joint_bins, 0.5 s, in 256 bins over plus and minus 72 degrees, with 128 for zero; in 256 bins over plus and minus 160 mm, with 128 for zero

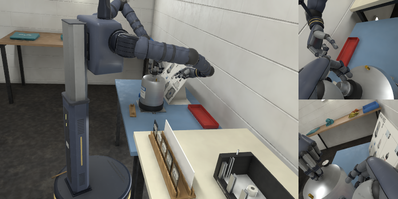R joints 83 25 -117 48 -4 76 139, 553 -83 992, -73 46 -50, 54 84 0, 16, tips 15 25 124, 16 68 126, 6 44 74, -10 40 66, -21 39 60. L joints 121 26 -140 118 68 -15 46, 456 37 994, 0 0 -100, -49 87 0, 49, tips 15 -15 125, 24 -79 126, 6 -79 126, -10 -40 66, -21 -39 60. Torso joints 750. Base. Camera -510 -1206 1502, 55 72 -42, 82 -56 10

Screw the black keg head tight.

128 128 128 128 128 128 128 41 128 128 128 128 128 128 128 128 128 128 128 128 128 128 128 114 137 147 135 103 94 165 131 128 128 128 128 128 128 128 128 128 128 128 128 128 128 128 128 128 128 128
